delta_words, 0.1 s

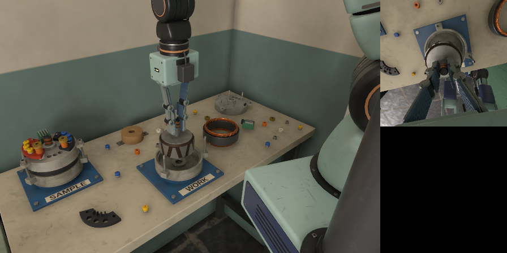R -34 354 597, 0 100 -1, 78 1 63, 17. Base. Camera 513, 0 52 86, 100 0 0

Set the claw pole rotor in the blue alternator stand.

R right 2 up 1 near 1 ccw 1 close 17 B500500500
